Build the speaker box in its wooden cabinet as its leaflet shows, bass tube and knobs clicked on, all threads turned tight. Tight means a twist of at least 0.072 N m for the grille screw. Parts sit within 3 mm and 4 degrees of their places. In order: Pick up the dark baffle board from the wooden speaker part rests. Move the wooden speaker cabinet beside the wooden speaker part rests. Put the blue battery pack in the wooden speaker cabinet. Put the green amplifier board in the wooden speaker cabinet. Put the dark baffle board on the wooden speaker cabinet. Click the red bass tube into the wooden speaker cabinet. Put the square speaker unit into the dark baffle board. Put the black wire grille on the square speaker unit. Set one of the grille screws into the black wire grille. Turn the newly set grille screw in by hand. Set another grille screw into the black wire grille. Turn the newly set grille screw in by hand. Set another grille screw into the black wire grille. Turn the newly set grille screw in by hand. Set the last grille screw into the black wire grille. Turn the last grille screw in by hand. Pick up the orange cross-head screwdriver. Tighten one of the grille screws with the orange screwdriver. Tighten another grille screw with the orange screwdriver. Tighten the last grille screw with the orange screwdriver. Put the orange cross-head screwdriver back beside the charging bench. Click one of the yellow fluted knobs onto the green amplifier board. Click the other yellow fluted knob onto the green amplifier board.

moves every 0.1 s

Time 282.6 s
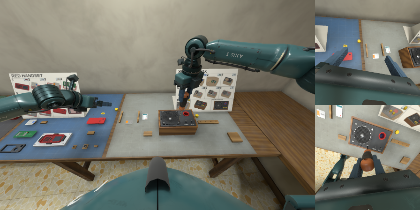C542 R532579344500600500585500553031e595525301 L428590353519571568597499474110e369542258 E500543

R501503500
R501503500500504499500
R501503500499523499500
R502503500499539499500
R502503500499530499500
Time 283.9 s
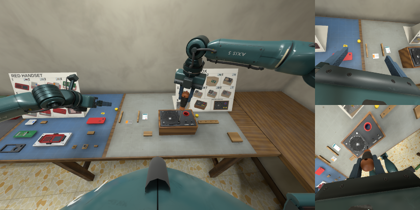C542 R532579344499600501587501451031e595522300 L428590353519571568597499474110e369542258 E500543

R501503499499512499500
hold
hold
R501503499499523499500
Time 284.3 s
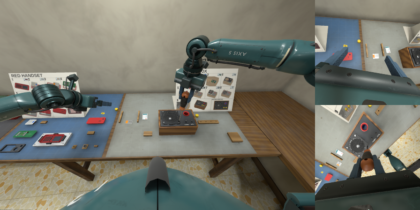C542 R532579344499600501582501442031e595522300 L428590353519571568597499474110e369542258 E500543

R500503498498541499500
R500503498498532499500
hold
hold
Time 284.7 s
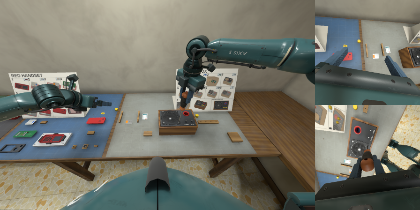C542 R532579343500600501553501415031e595520300 L428590353519571568597499474110e369542258 E500543

hold
R500503499499513500500
R500503499498524500500
R499503499498519500500
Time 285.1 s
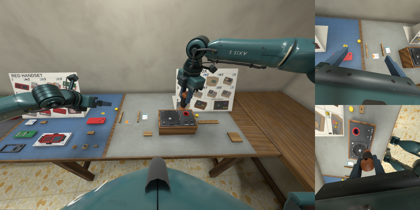C542 R532579343500600501538501408031e595520300 L428590353519571568597499474110e369542258 E500543

R499503499
hold
hold
R500503499499513500500
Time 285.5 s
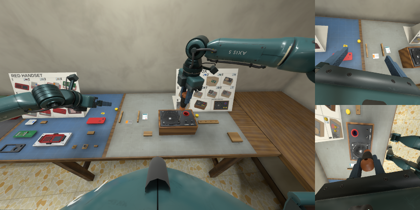C542 R532579343500600501532501405031e595520300 L428590353519571568597499474110e369542258 E500543

R499503499499524500500
R499503499499518500500
R499503500499507501500
R500503500499502501500
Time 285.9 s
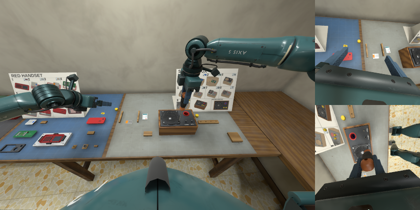C542 R532579343500600501511501401031e595519300 L428590353519571568597499474110e369542258 E500543

hold
hold
R499502499499499501500
R499500499499497501500
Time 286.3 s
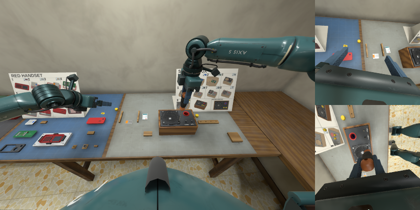C542 R532579343500600501512501401031e595519300 L428590353519571568597499474110e369542258 E500543

R499494499
R499489499499497501500
R496490500500486501500
R494496501501473500500e494498503
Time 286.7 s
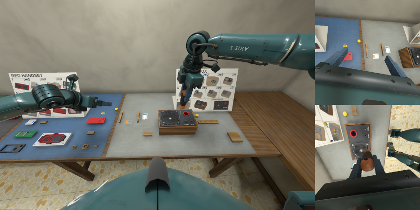C542 R531575343499600500527500404031e595519300 L428590353519571568597499474110e369542258 E500543

R491499501501464500500e493500504
R490499501501460500500e491501505
R489500501501457500500
R488500502501455501500
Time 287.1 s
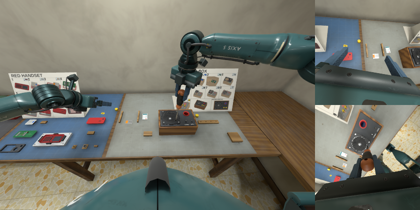C542 R527575343500600500577500436031e591519302 L428590353519571568597499474110e369542258 E500543

R488500501500453501500
R488500501500452500500
R486500501501451500500
R486500501501450501500
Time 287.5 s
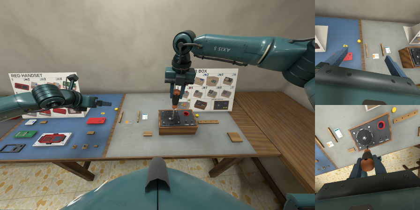C542 R521575344501600499600499502031e587522304 L428590353519571568597499474110e369542258 E500543

R486500500501450501500
R487500499501451501500
R487499499501452500500e489500504
R487500499501454500500e489501504
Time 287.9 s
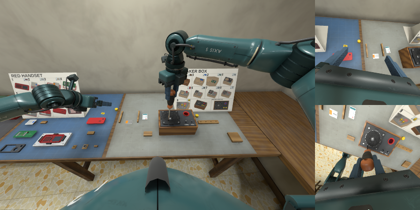C542 R515575344501600500574499567031e582524306 L428590353519571568597499474110e369542258 E500543

R487500499501456501500e491502503
R489500498500458501500
R490499499500461500500
R491500499501467500500
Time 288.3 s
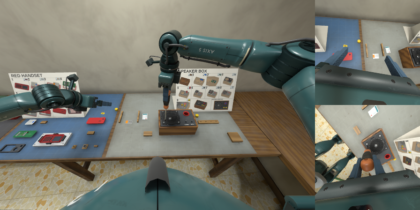C542 R511575343501600500523500597031e578525308 L428590353519571568597499474110e369542258 E500543

R495500499501480500500
hold
R500500500
R500500500499500500500
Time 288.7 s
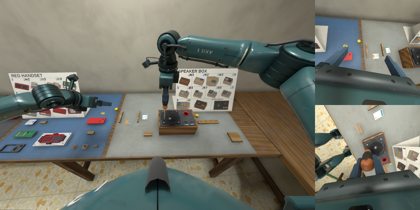C542 R510575343501600501512499599031e577525308 L428590353519571568597499474110e369542258 E500543

hold
hold
R499502500
R499505499
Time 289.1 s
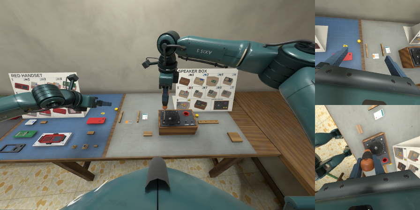C542 R510576343501600500512500599031e577525308 L428590353519571568597499474110e369542258 E500543

R499505499
R500504500
R500506500
R500507500
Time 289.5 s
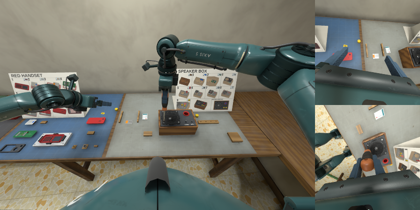C542 R509578343501600500512500599031e577526309 L428590353519571568597499474110e369542258 E500543

R500505500
hold
hold
R501504501500521500500
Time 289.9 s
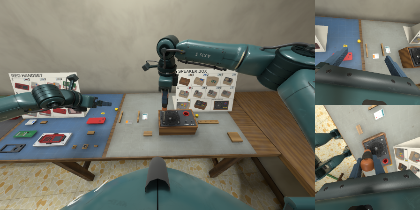C542 R509578343501600501515499599031e577527309 L428590353519571568597499474110e369542258 E500543

R501503502499542500500
R501503503499551500500
R501503502499549499500
R500503501500532499500
